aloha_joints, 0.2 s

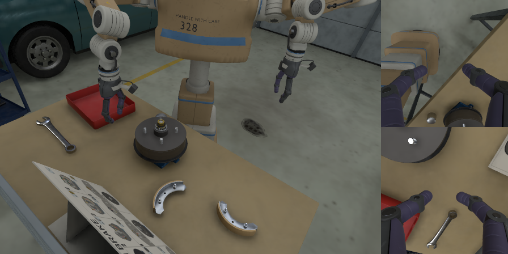R joints 106 20 -117 66 -76 21 150, 487 -268 212, 0 0 -100, 97 -24 0, 34, tips 0 -26 146, 0 25 147. L joints 129 49 -122 130 -73 18 -8, 307 312 258, 0 0 -100, 100 9 0, 50, tips 0 34 145, 0 -33 146. Torso joints 574. Base. Camera 1122 -5 744, -76 -1 -65, -8 99 8
[2.259, 0.850, -2.132, 2.276, -1.271, 0.307, -0.135, 0.40, 0.000, 0.034, 0.145, 0.000, -0.033, 0.146, 1.845, 0.346, -2.039, 1.160, -1.322, 0.370, 2.612, 0.27, 0.000, -0.026, 0.146, 0.000, 0.025, 0.147, 0.574, 0.000, 0.000, 0.000]

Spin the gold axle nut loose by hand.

[2.257, 0.845, -2.131, 2.274, -1.270, 0.308, -0.132, 0.40, 0.000, 0.035, 0.146, 0.000, -0.033, 0.146, 1.844, 0.347, -2.041, 1.156, -1.321, 0.372, 2.608, 0.28, 0.000, -0.026, 0.146, 0.000, 0.025, 0.147, 0.574, -0.013, 0.045, -0.015]
